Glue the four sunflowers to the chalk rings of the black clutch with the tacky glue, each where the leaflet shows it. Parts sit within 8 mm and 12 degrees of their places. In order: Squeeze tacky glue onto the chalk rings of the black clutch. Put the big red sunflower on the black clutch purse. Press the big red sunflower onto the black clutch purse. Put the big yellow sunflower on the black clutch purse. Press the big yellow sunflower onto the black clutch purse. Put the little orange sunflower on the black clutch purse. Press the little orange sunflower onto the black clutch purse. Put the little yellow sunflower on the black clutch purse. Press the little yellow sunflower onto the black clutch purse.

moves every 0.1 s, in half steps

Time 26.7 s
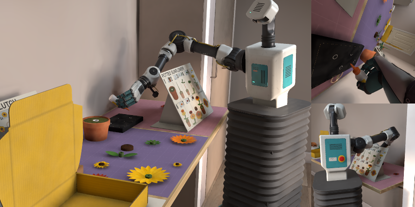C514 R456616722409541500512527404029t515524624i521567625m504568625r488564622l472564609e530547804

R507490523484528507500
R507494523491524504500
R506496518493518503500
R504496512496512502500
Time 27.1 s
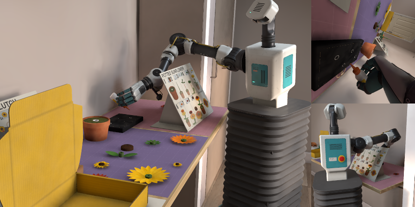C514 R456615727409539512496520402029t515524624i521567625m504568625r488564622l472564609e531551807

hold
hold
R504494500
hold
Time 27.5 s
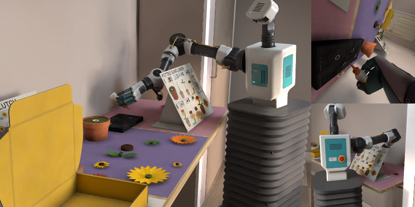C514 R456615728409539513494520402029t515524624i521567625m504568625r488564622l472564609e531551808

hold
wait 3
R503494499t500515497i499493499
hold
hold
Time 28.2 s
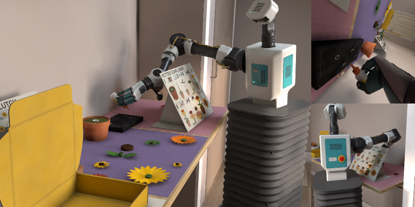C514 R456615727409539513494520402029t515524624i521568625m504568625r488564622l472564609e531551808

hold
R500516504
R499536509500502500500
R499542509
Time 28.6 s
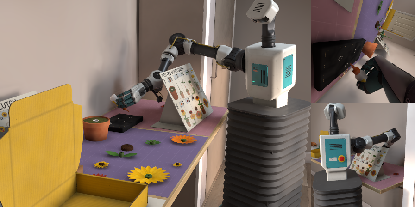C514 R456619728409539514494520402029t516524625i521568626m504568625r488564622l472564609e530551805

R501532503
R503524499
R504518500
R504508500
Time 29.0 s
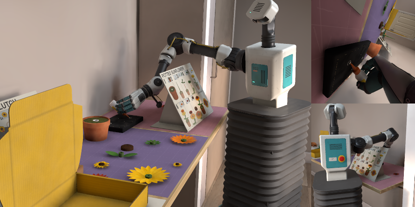C514 R456626729409539514494520402029t515524625i521568626m504568625r488564622l472564609e528550801

R502498501
R494484499
R482474496
R462474489
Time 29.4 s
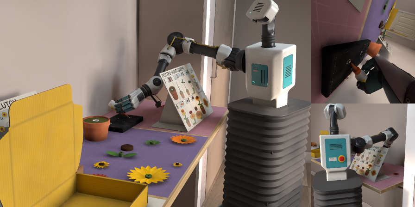C514 R453624728409539514493520402029t515524625i521568626m504568626r488563622l472564609e528549800

R444480484
R434494481
R438506483
R465514488
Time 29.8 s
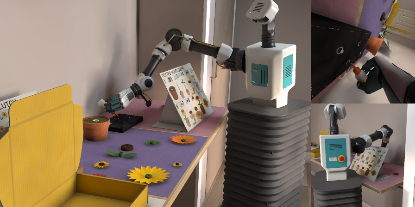C514 R440623724409539514494520402029t515524625i521568626m504568626r488563622l472564609e524543784

R490514496
R504506500
R507496500
R511484493
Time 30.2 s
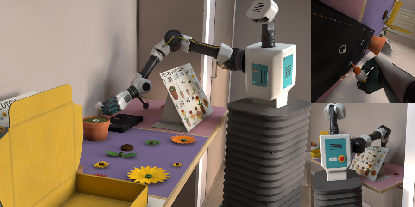C514 R439626724409539514494520402029t515524625i521568626m504568626r488563622l472564609e523544781

R516476482
R526474465
R537480450
R544492443
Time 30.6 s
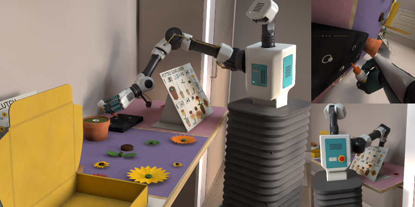C514 R443622717409539514494520402029t515524625i521568626m504568626r488563622l472564609e523541779

R541506448
R527516467
R513516487
R505510499
